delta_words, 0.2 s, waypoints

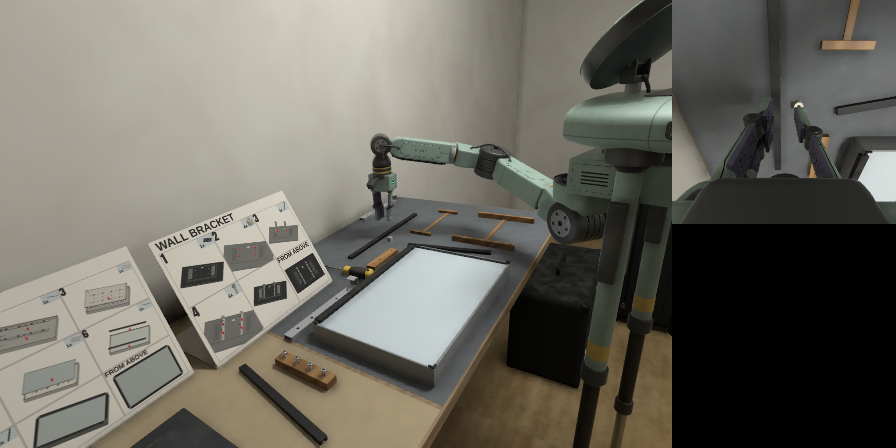R 129 457 1323, 0 100 -1, 80 -1 -61, 27. Base. Camera 548, -3 34 94, 100 9 0

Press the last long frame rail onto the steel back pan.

R right 5 down 8 away 26 tipaway 0 B500500500
